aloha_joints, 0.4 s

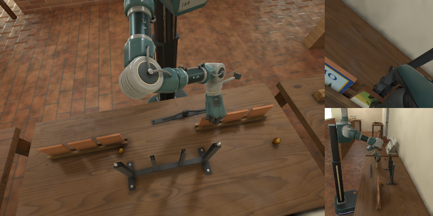R joints 72 29 -117 114 25 -84 122, 448 -48 95, 0 0 -100, 95 -30 1, 6, tips 15 33 125, 24 54 126, 6 55 125, -10 40 66, -22 39 59. Torso joints 792. Base. Camera 639 -394 775, -45 21 -87, 48 88 -3
[1.265, 0.512, -2.044, 1.985, 0.432, -1.458, 2.131, 0.07, 0.015, 0.033, 0.125, 0.024, 0.054, 0.126, 0.006, 0.055, 0.125, -0.010, 0.040, 0.066, -0.022, 0.039, 0.059, 0.792, 0.000, 0.000, 0.000]

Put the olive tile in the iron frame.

[1.284, 0.524, -2.029, 2.014, 0.452, -1.476, 2.119, 0.00, 0.017, 0.053, 0.118, 0.022, 0.047, 0.122, 0.006, 0.047, 0.121, -0.010, 0.040, 0.061, -0.020, 0.039, 0.056, 0.792, 0.000, 0.000, 0.000]
